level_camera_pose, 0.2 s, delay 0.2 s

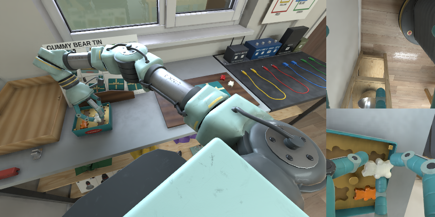R -277 446 334, 35 91 -21, -6 -20 -98, 37, tips 0 -28 146, 20 12 145, -24 15 146. L -461 358 -179, 0 100 0, 58 0 82, 142, tips 0 82 147, 71 -41 147, -71 -41 147. Base. Head -37 50. Camera 526, 0 77 64, 100 0 0
R431611334535591479494480402037t500500500i500500500m500500500 L385589205500600500558500582142t500500500i500500500m500500500 B500500500 E500500

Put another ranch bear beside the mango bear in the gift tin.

R431611334535591479494480402022t500503499m503495499
